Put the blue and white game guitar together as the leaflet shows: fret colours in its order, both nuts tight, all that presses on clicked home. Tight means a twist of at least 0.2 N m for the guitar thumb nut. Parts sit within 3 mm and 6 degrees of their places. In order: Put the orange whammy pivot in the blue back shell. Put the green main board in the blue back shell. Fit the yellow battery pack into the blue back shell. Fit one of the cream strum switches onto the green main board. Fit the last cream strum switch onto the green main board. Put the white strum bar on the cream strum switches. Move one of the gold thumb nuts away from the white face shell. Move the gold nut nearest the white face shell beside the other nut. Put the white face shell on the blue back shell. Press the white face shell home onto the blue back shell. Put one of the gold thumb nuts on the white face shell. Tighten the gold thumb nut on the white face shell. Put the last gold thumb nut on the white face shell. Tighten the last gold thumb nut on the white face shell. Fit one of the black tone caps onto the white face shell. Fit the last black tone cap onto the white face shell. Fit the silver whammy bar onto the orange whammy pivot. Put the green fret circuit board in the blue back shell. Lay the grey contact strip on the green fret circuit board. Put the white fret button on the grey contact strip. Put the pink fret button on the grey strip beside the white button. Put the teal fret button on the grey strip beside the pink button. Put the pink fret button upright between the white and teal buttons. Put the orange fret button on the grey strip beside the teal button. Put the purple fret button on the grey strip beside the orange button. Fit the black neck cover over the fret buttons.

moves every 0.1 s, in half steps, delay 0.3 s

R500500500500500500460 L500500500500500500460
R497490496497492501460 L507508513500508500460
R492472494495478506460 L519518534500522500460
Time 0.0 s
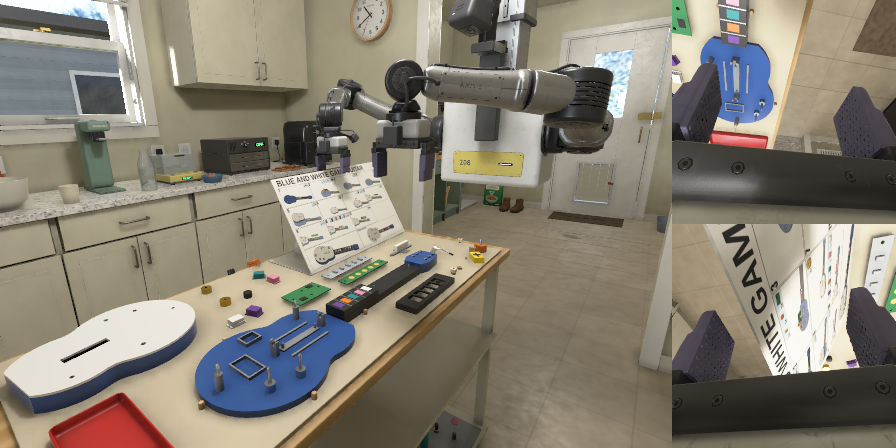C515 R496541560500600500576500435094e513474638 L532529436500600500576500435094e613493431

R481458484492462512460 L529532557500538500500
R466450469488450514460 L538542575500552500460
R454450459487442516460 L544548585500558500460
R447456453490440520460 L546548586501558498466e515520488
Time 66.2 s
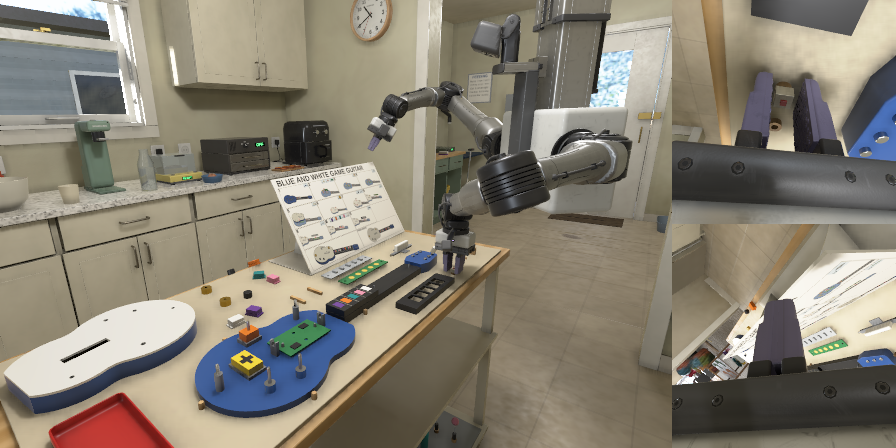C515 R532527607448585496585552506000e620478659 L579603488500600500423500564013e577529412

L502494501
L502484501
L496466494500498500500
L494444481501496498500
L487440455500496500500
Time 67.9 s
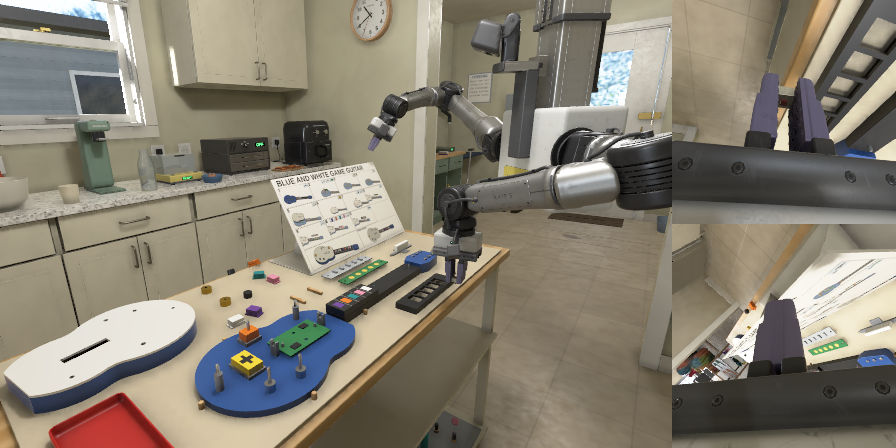C515 R532527607448585496585552506000e620478660 L563590438500600501416499554013e618521379

L470502400499492502500
L472502401500492500500
L469500401500494500500
L470502400497494501500
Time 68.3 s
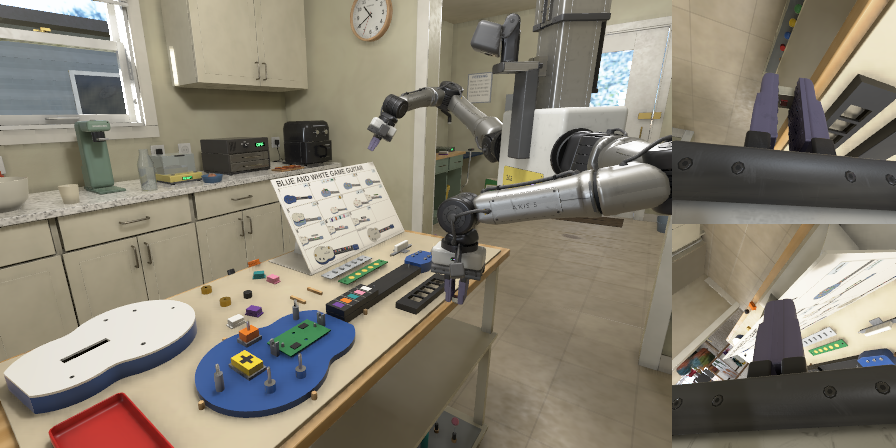C515 R532528607448585496585552506000e620478659 L557591416500600501413500549013e625521376

L470502400497494501500
L470502400500494500500e487498504
L469502401500492500500e478494507
L467502401497492501500
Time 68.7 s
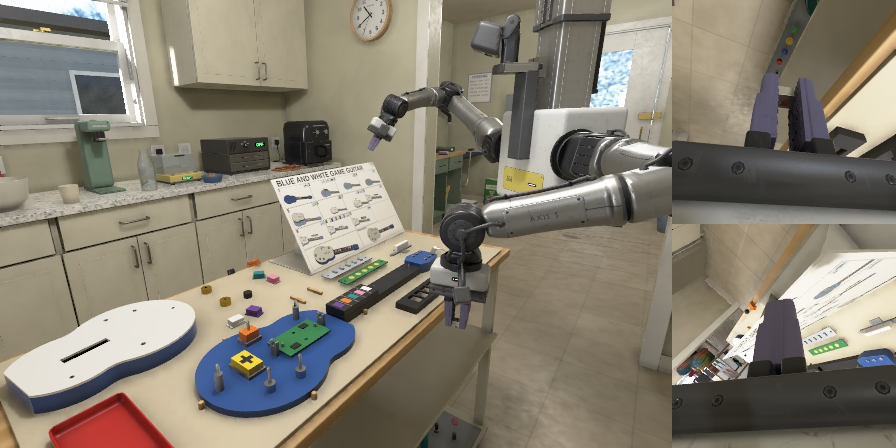C515 R532527607448585496585552506000e620478659 L550591393500600500411500545013e627523375

L469502401497494501500
L469502401499494502500
L469504406499494502500
L475502425498494499500
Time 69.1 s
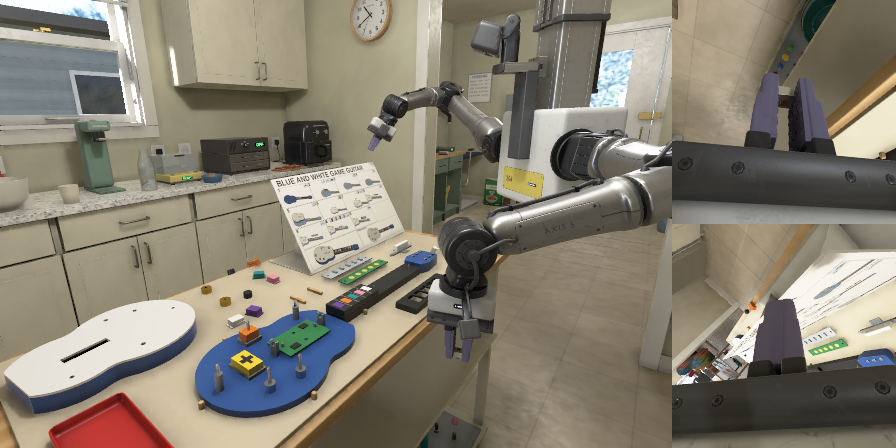C515 R532527607448585496585552506000e620478659 L544591371500600500408500540013e621523377

L483502449
L489502472
hold
hold
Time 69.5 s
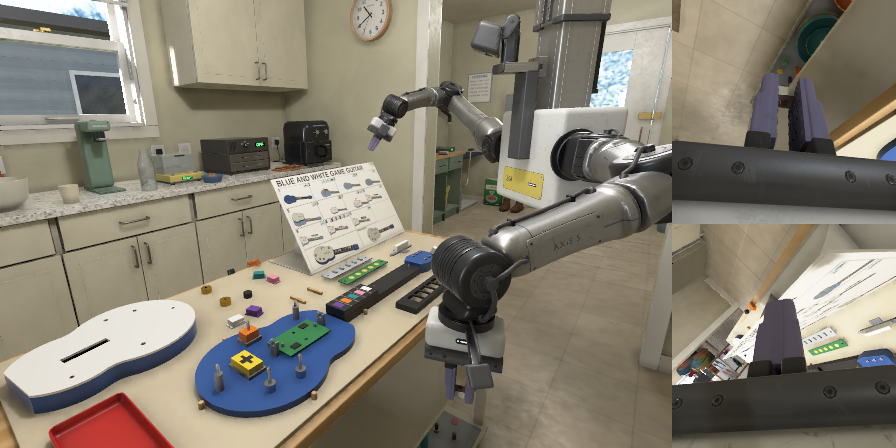C515 R532527607448585496585552506000e620478659 L538592352500600501407500536013e611526382

hold
hold
B500499496
B502498483
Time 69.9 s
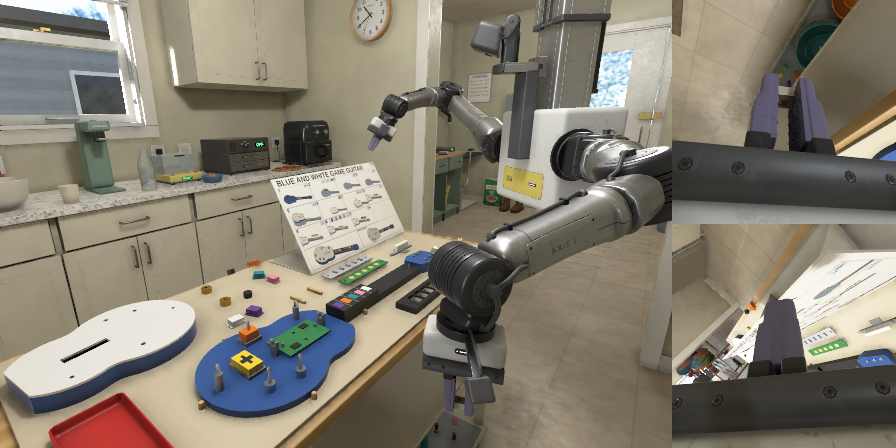C515 R532527607448585496585552506000e620478659 L537592351500600500407500536013e610526382

B504497466
B505495451
B506494441
B507494435
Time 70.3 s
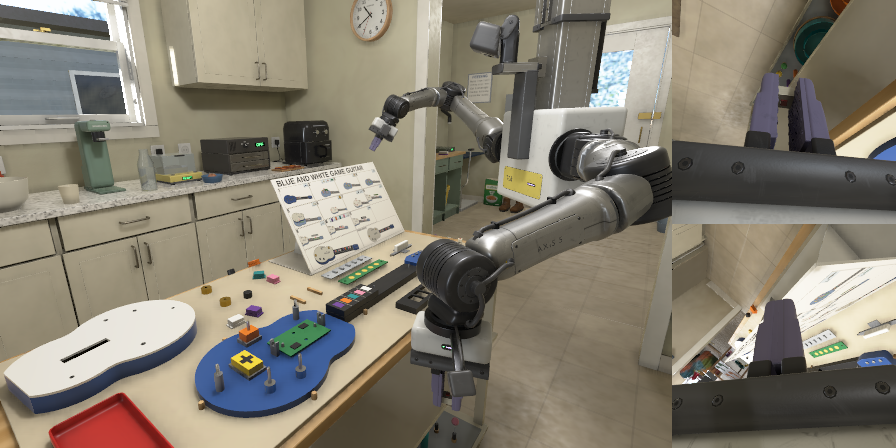C515 R537528617448585500585552500000e626478662 L524592360500600500409500542013e602526386

B507495435
B506496442
B505497453
B504498467
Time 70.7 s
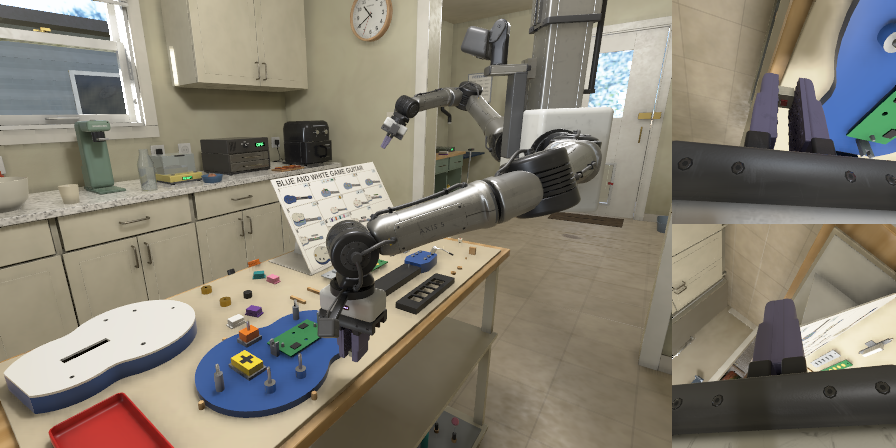C515 R552527639448585508584553486000e650478668 L495592389501600500418500557013e574526402

B502499485
hold
hold
hold
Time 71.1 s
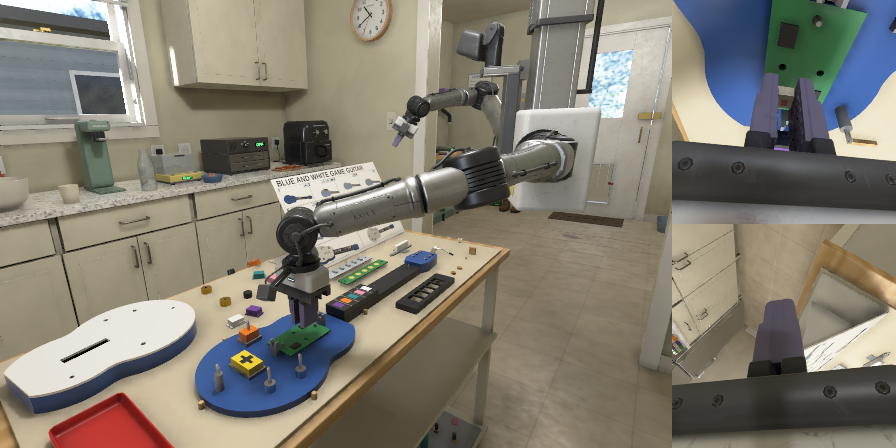C515 R562527651449585514582553477000e663478669 L480592407500600500425500566013e559526412

hold
hold
hold
hold
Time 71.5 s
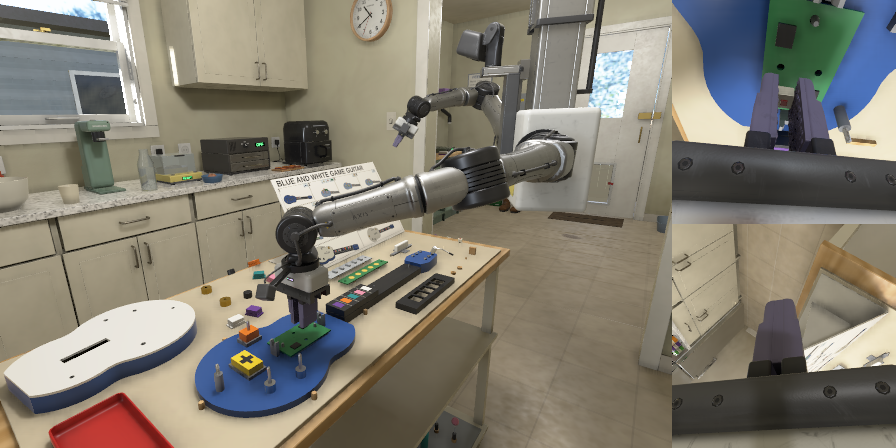C515 R562527650449585514582552477000e662478669 L481592407500600500424500565013e560526412

L501508498
L502516496
L504516496499498502500
L504514496
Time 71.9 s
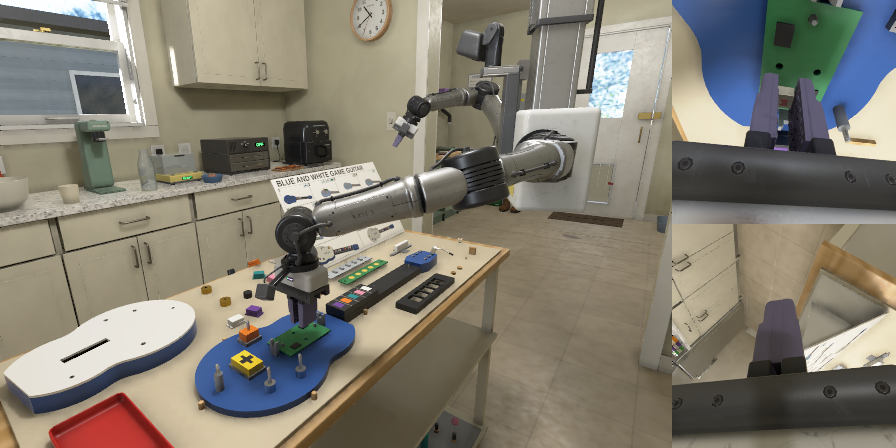C515 R562527650449585514582552477000e663478669 L481592406500600500424500565013e560526412

hold
hold
hold
L498508499
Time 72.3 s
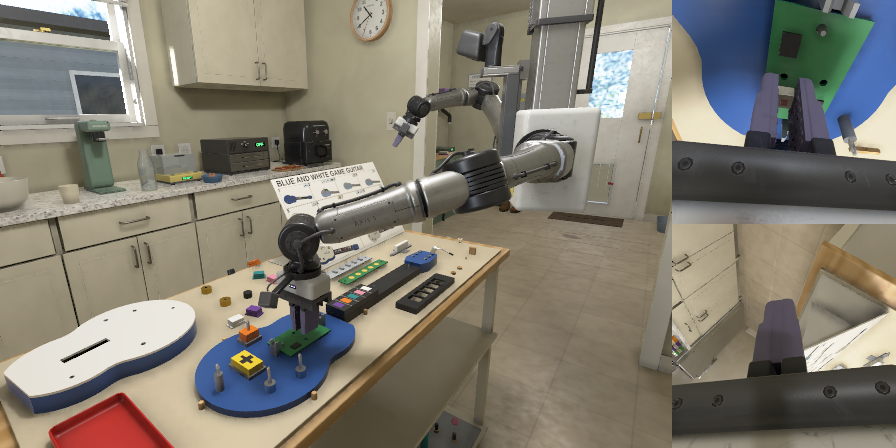C515 R562527650449585514582552477000e663478669 L481595406500600500424500565013e560528411

L498518499
L500520500
L500518500
L498518499
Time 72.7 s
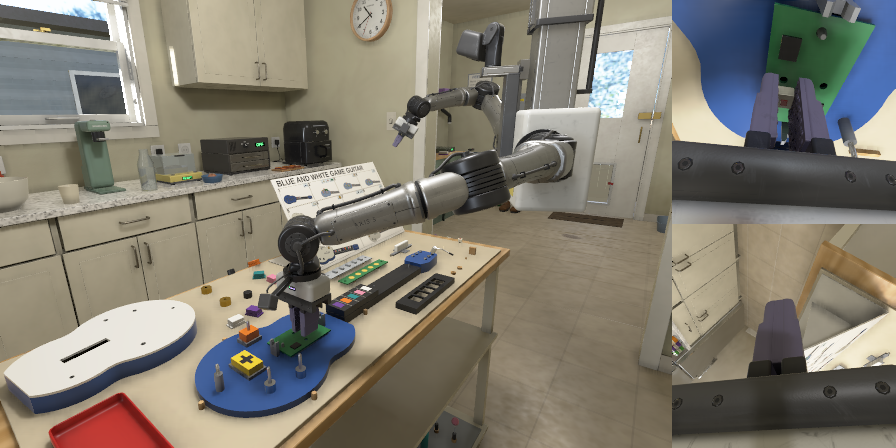C515 R562527650449585514582552477000e663478669 L481598406500600500424500565013e560529412

L500518500
L502516501
L502520501
hold
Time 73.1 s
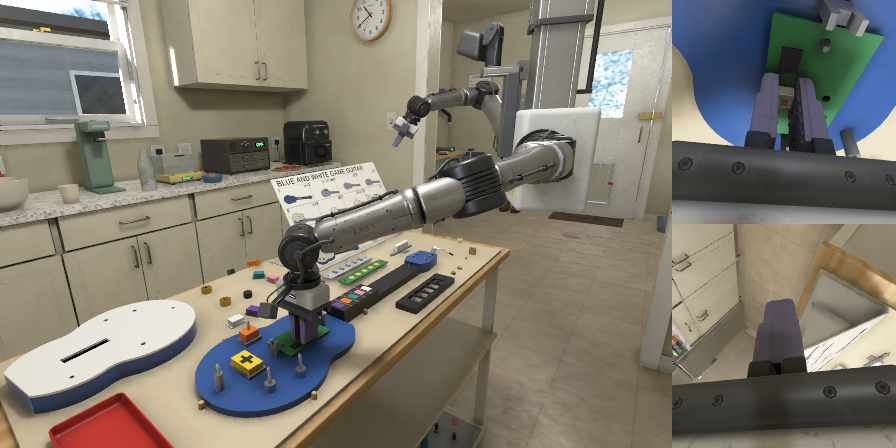C515 R562527650449585514582552477000e662478669 L481600406500600500424500565013e559530413

hold
L502510501
L503502499
L502500501
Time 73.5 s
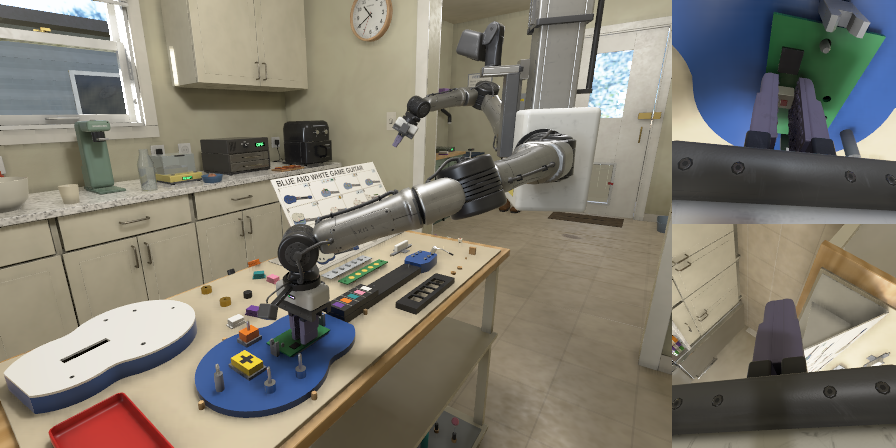C515 R562528650449585514582552477000e662478669 L481600406500600500424500565013e559530413

hold
L500500500
hold
hold
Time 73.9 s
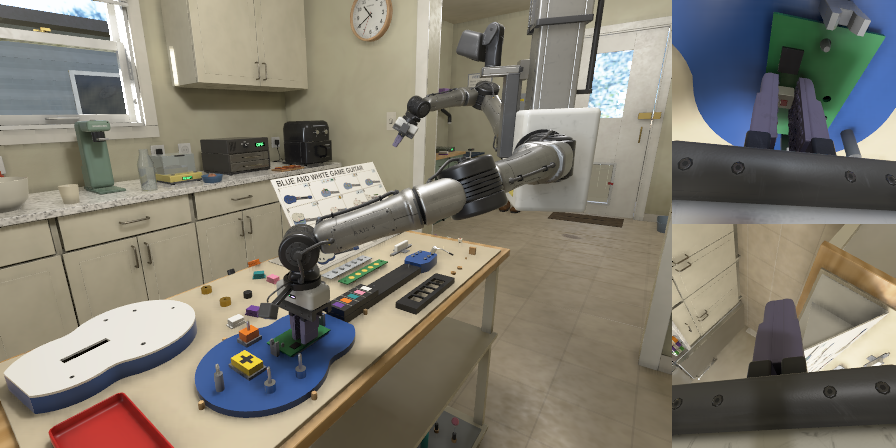C515 R562527650449585514582552477000e663478669 L481600406500600500424500565013e559530413

hold
hold
L501500498
hold
hold
hold
L500500500500500500515
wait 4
